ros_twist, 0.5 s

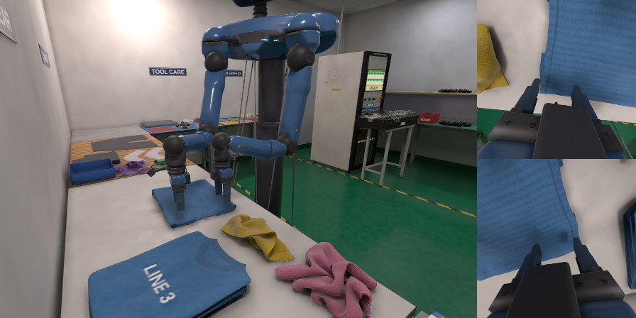R 542 -69 850, 0 0 -100, 60 80 0, 64. L 393 27 845, 0 0 -100, -48 -88 0, 64. Base. Camera 1131 561 1278, -81 -50 -29, -52 85 -1

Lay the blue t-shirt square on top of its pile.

right_twist: {linear: {x: 0.009, y: 0.025, z: -0.022}, angular: {x: 0.00, y: 0.00, z: 0.28}}
right_gripper: {position: 0.064}
left_twist: {linear: {x: 0.005, y: -0.007, z: -0.014}, angular: {x: 0.00, y: 0.00, z: 0.00}}
left_gripper: {position: 0.064}
cmd_vel: {linear: {x: 0.000, y: 0.000}, angular: {z: 0.000}}
